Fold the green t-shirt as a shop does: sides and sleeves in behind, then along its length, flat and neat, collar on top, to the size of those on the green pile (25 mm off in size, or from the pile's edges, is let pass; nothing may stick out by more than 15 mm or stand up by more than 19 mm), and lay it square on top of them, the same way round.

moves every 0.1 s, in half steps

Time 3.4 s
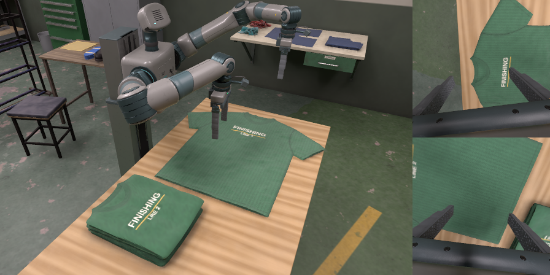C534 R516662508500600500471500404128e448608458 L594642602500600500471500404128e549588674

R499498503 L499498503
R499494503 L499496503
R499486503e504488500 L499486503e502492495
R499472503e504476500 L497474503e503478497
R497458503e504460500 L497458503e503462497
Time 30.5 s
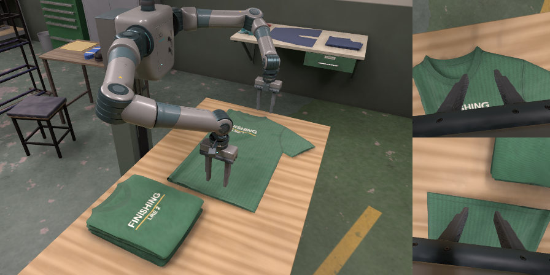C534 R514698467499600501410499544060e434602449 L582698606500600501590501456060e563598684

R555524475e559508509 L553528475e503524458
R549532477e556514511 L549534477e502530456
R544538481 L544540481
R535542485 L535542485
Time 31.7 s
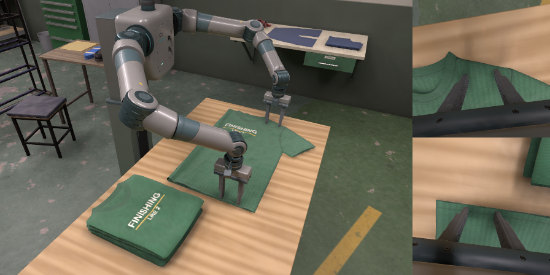C534 R526715461500600500410500544060e450609453 L593715601500600500590500456060e563611672

L499502503
hold
R499500503500500500494 L499502503500500500494
R497500503 L497502503
R493500505500500500494 L493502505498500501492
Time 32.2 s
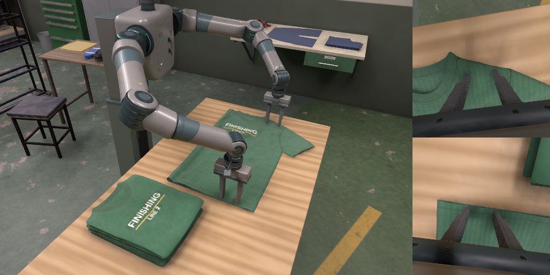C534 R526715461500600500410500544054e450609453 L593715601500600500590500456054e563611672

R491500505 L491502505
R490500506500500500494 L490502506500500500495
R490500506 L488502507
R489500504500500500494 L488502507500500500493
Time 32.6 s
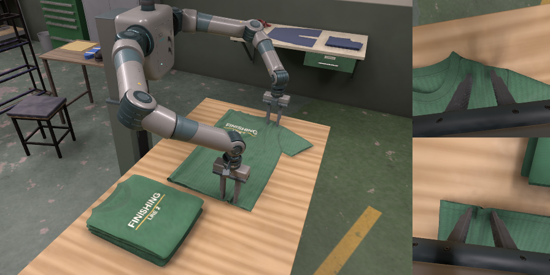C534 R525715462500600500410500544042e449609453 L592715601500600500590500456042e563611673

R489500504 L488502509
R490500506500500500494 L490502508500500500495
R490500506 L490502508
R490500506500500500494 L490502508500500500493
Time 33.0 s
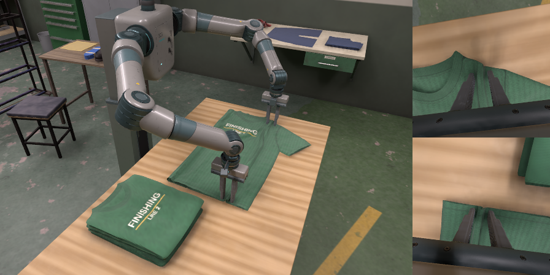C534 R523715463500600500410500544030e447609452 L591715602500600500590500456030e563610674

R490500506 L490502508
R490500506500500500494 L490502508500500500495
R490500506 L490502508
R491500505500500500494 L490502506501500502494
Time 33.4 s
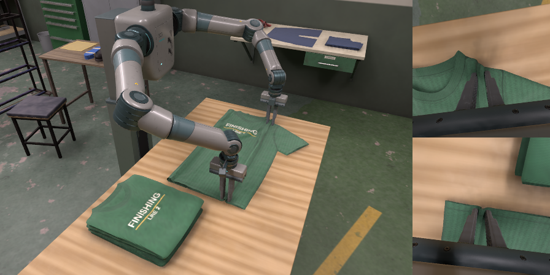C534 R522715463500600500410500544018e446609452 L590715602500600500590499456018e563610675

R491500505 L490502506
R491500505500500500494 L490502506500500500494
R490500506500500500494 L490502508500500500494
R490500506 L490502508
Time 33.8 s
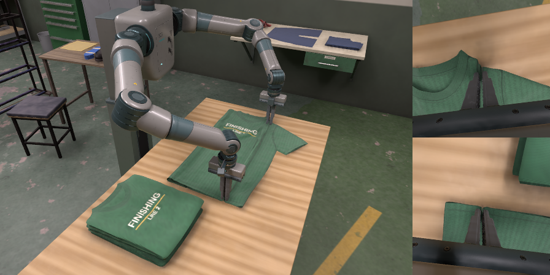C534 R521715464501600500410500544005e445609452 L588715603500600500590500456006e563610676

hold
hold
hold
hold
R494492502 L495492504
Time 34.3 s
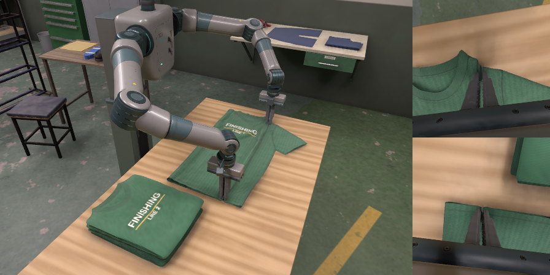C534 R520715464501600500410500544005e444609452 L588715603500600500590500456006e563610677

R493482503 L492484507
R489472504 L488474509
R485466506 L487466511
R481462507 L483462513
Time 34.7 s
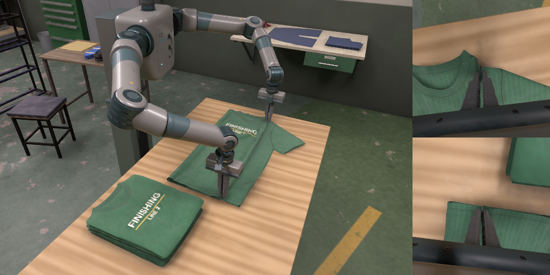C534 R518711464500600500410500544005e442607451 L586711605500600500590500456006e563608679

R478460510 L480462514
R475458512 L476460516
R471458513e477480496 L472458517e502466521
R468456517 L469456520e500466522
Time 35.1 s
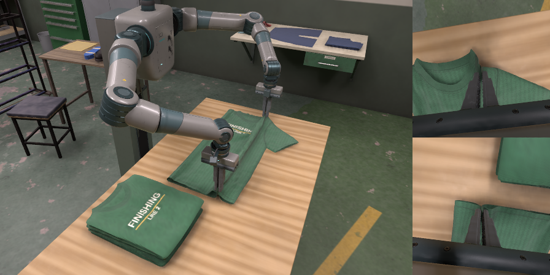C534 R514704466501600500410501544005e437605450 L582704607500600500590500456006e563603683

R464454518 L465454520
R458452520 L461454521
R458452520 L459452522
R459448522 L459450522
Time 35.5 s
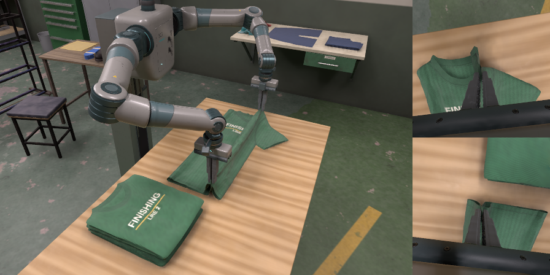C534 R507696469501600500410501544005e430601449 L575696610500600500590500456006e563597688

R459448522 L459448522
R459446522 L459446522
R458444520 L459444522
R458444520 L459444522
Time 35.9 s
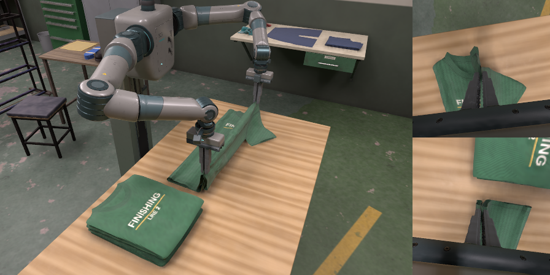C534 R500687473501600500410501544005e422599449 L569687613500600499590499456006e562591693

R457442523 L457444523
R457442523 L458446525
R457444523 L457446523e491462521
R457446523 L455446524
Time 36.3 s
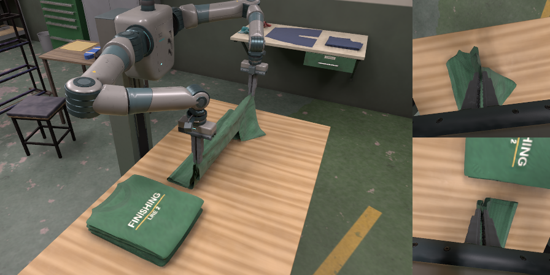C534 R494678476501600500410501544005e414597449 L562679616500600499590500456006e560585698

R455446524 L455446524
R455448524 L455448524
R455448524 L458448525
R455452524 L456452525
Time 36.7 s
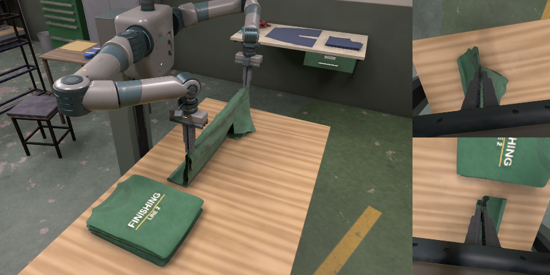C534 R486668480501600500410501544005e407596450 L554668620500600499590499456006e558579702

R455454524 L456454525
R455458524 L455460524
R455464524 L455464524
R457468523 L455470524
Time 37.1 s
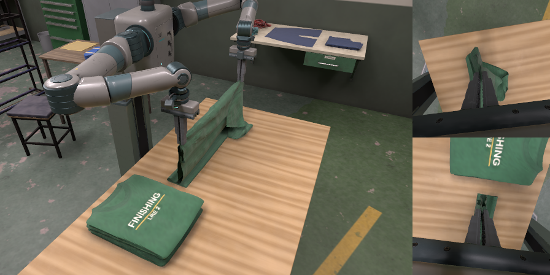C534 R478662484501600500410501544005e400596451 L546662624500600499590500456006e556575706

R457472523 L457474523e490478512
R457476523 L459476522
R458478520 L459480522
R462480519 L461482521
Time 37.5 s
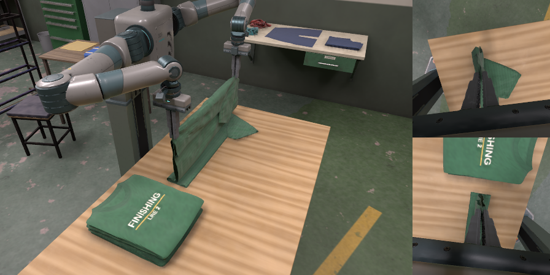C534 R471658487501600500410501544005e394597452 L539658627500600500590500456006e554572709

R464484518 L465484520
R469488519 L469486519
R473490514 L474490516
R483492511 L483494511
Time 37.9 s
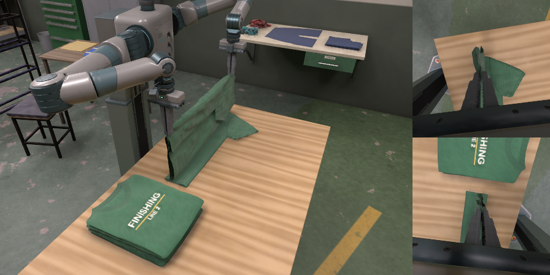C534 R466656489501600500410501544005e390597454 L534656630500600500590500456006e553570711

hold
hold
R498498501
hold
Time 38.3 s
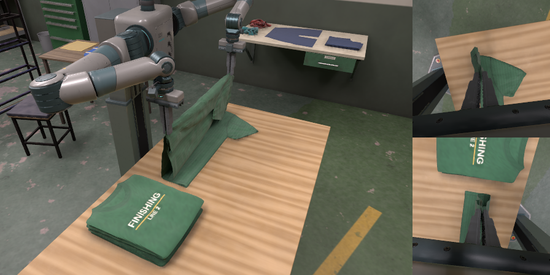C534 R466656490500600500410500544005e389597454 L534656630500600500590500456006e553570711

hold
hold
hold
hold
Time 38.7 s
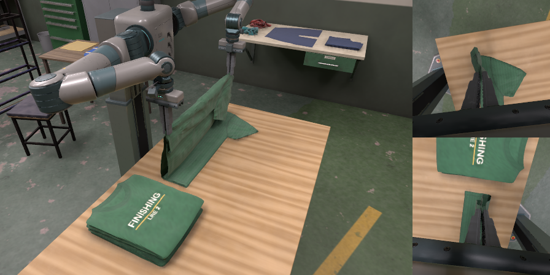C534 R466656490500600500410500544005e389597454 L534656630500600500590500456006e553570711

hold
hold
hold
hold
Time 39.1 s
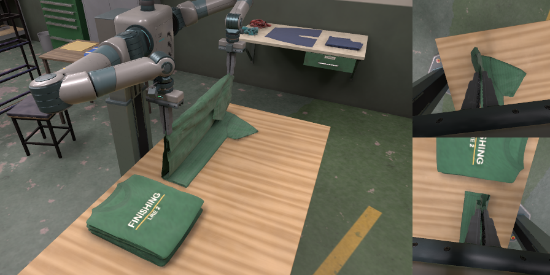C534 R466656490500600500410500544005e389597454 L534656630500600500590500456006e553570711

hold
hold
hold
hold
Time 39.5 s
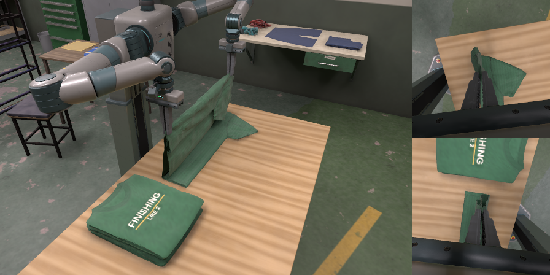C534 R466656490500600500410500544005e389597454 L534656630500600500590500456006e553570711

hold
hold
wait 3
R503502501 L503504501
R506508500499500503500 L506508500501500502500
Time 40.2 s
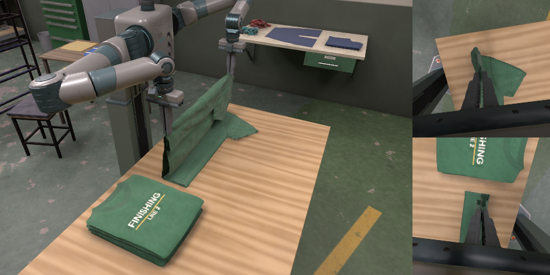C534 R466656490500600500410500544005e389597454 L534656630500600500590500456006e553570711

R509514496 L510514498
R511516496501500504500 L511516496503500501500
R515516494 L515518494503500503500
R517516494501500504500 L517518494
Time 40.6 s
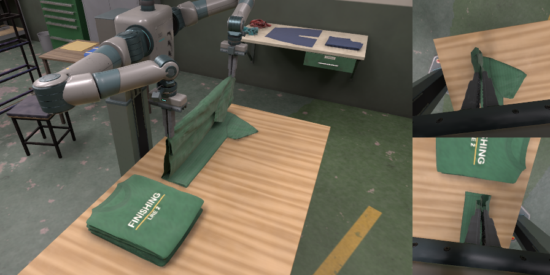C534 R468659489498600501410498544005e392597453 L536659629498600501590502456006e554572710

R520516490501500504500 L521518492502500506500
R522516491502500506500 L522518491502500506500
R525518488502500506500 L524518491502500506500e508510482
R527518487503500507500 L526520490502500506500e508510477
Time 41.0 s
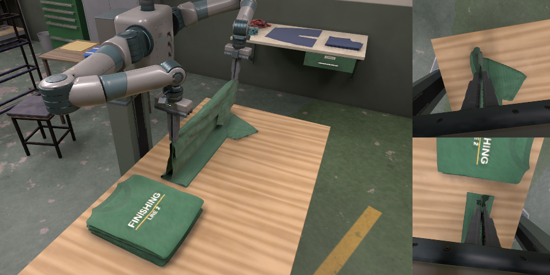C534 R472662487495600502410495544005e397596452 L540662627495600503590506456006e555575707

R527520487503500507500 L529520487503500507500
R529520487503500507500 L529522487504500509500
R530524489504500509500 L529524487504500509500
R530526489504500509500 L530526489505500509500
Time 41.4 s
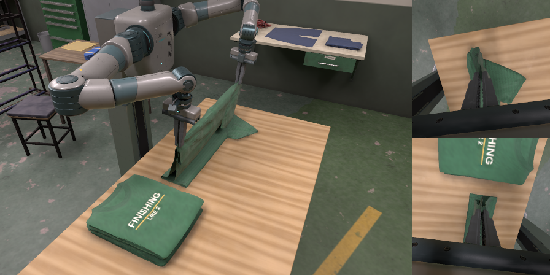C534 R477666484490599505411489543005e405596450 L545666625489599505589512457006e557578704

R530528489504500509500e553496493 L530528489505500509500e511514479
R529528487504500509500 L530530489505500509500e513524467
R528530485504500511500 L527534487506500510500e514530469
R527532487507500512500 L527536487507500512500e514532465
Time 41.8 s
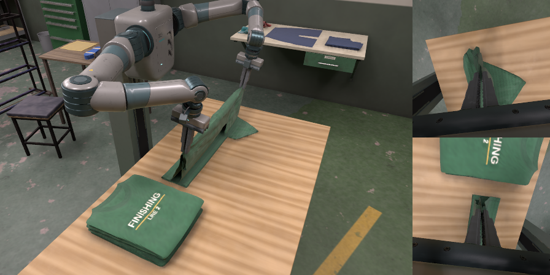C534 R483672481484598508412482543005e414596449 L551672622483598508588518457006e559582698

R528536489507500512500 L527538487505500513500
R527538487507500512500 L530538489505500513500
R527538487505500513500 L527538487507500512500
R527538487505500513500 L528538489507500512500
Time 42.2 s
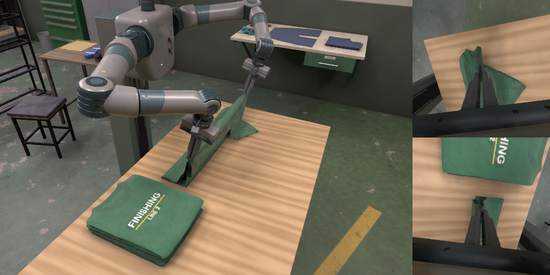C534 R488678479476596512414473542005e423597449 L556679620475596512586528458006e562587692

R528540489505500513500 L527540487507500512500
R529540487505500513500 L530540489505500513500
R529538487504500511500 L529540487506500510500
R531536486504500509500 L531538486504500509500
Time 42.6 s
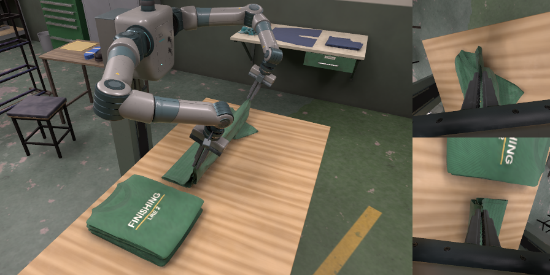C534 R493686476468593516416464541005e434599449 L561686617467593515584536459006e563594685

R531534486503500507500 L531536486505500507500
R531532486503500507500 L532534488503500507500
R533530485 L533532485
R535528485501500504500 L535530485501500504500
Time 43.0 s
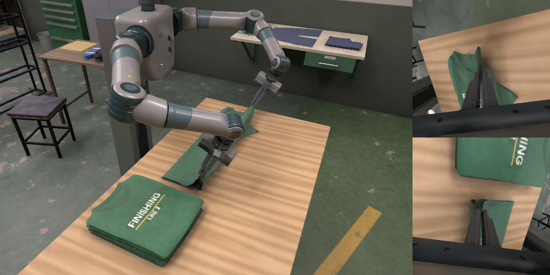C534 R499692473463591518418459540005e444602451 L567692614463591518582541460006e564600677

R537526484 L537528484
R537526484501498502500 L537526484503500501500
R537524484501500502500 L535524485503500501500
R535524485 L535524485
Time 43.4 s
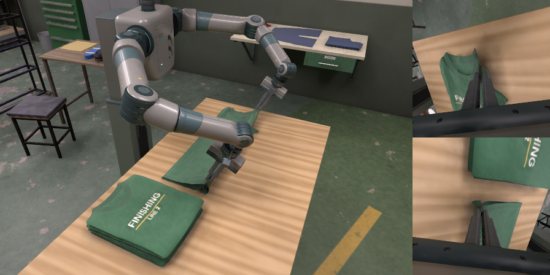C534 R506697470461590519419457539005e452605453 L574697611461590519581543461006e564605670

R535522485501500502500 L535524485501500502500
R533522485 L533524485
R531522486 L531522486
R529522487e546512519 L530524489
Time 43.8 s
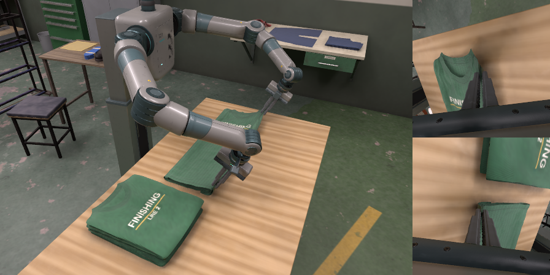C534 R512702467460590520419456539005e459608456 L580702608460590519581545461006e563610662

R529522487 L528524489
R527522487 L528522489
R524522489 L524522489
R522520490 L524522491
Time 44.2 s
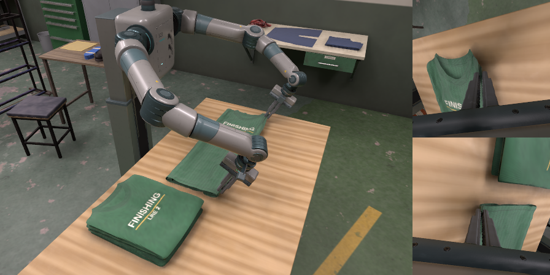C534 R517706465460590520419456539005e465610459 L585706606460589519581545461006e561614655

R520518490 L522520491
R521516492 L519518493
R519516493497500499500 L517516494
R517514494 L515514494
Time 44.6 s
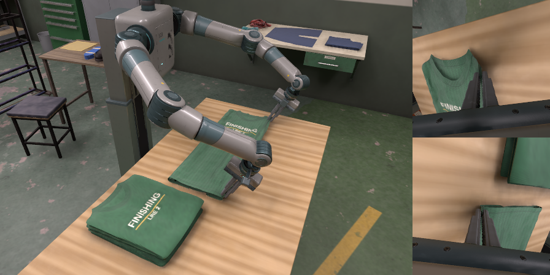C534 R520709463461590520419456539005e470613461 L589710604460590519581544461006e559618648

R515514494 L513514495499502498500
R511510496 L509512496
R507506497 L506508500
hold
